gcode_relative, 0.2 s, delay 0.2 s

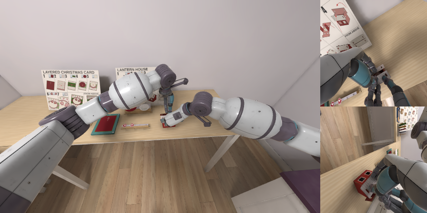R 670 -94 81, 68 3 -73, -29 93 -23, 24, tips 22 35 153, 30 80 154, 6 80 154. L 713 -87 108, -41 -8 -91, -91 -2 41, 14, tips 22 -41 153, 30 -75 155, 5 -76 155. Base. Head -3 41. Camera 227 -4 576, 75 -4 -66, -5 -100 0

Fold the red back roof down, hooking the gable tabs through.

T1 G91 G1 X0.0 Y0.0 Z0.0 A0.0 B0.0 C0.0 S24.2
T1 M100 (middle) -0.1 0.9 0.9
T2 G91 G1 X-1.2 Y-0.1 Z-4.3
T2 M100 (middle) 1.1 -0.1 0.4
